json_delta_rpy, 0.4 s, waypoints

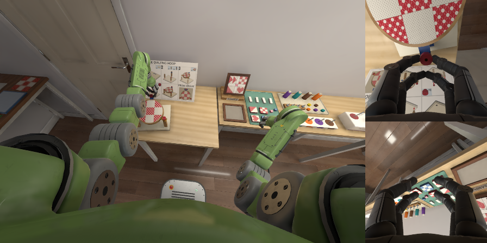R 513 -488 993, 33 -22 -92, 56 83 0, 34, tips 18 -25 146, 18 25 146, -18 25 147, -18 -25 146. L 689 285 1020, 1 0 -100, 11 99 0, 19, tips 18 17 146, 18 -18 147, -18 -6 142, -18 4 142. Base. Camera 102 6 1663, 51 5 -86, 10 -99 0

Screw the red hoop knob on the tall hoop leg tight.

{"right": {"position": {"x": 0.3, "y": 0.0, "z": -0.2}, "thumb": {"thumb_x": 0.0, "thumb_y": 0.1, "thumb_z": 0.0}, "index": {"index_x": 0.0, "index_y": 0.6, "index_z": -0.1}, "middle": {"middle_x": 0.0, "middle_y": -0.6, "middle_z": 0.1}, "ring": {"ring_x": 0.0, "ring_y": 0.5, "ring_z": -0.3}}, "left": {"position": {"x": -7.8, "y": -13.1, "z": 0.1}, "rotation": {"roll": 0.3, "pitch": 0.2, "yaw": -51.8}, "grip": 0.03, "thumb": {"thumb_x": 0.1, "thumb_y": -16.4, "thumb_z": -6.9}, "index": {"index_x": 0.0, "index_y": 25.4, "index_z": -10.9}, "middle": {"middle_x": 0.0, "middle_y": 10.4, "middle_z": -4.8}, "ring": {"ring_x": 0.0, "ring_y": -9.3, "ring_z": -4.7}}, "base": {"forward": 0.2, "left": 0.1, "turn_left": 0.0}}
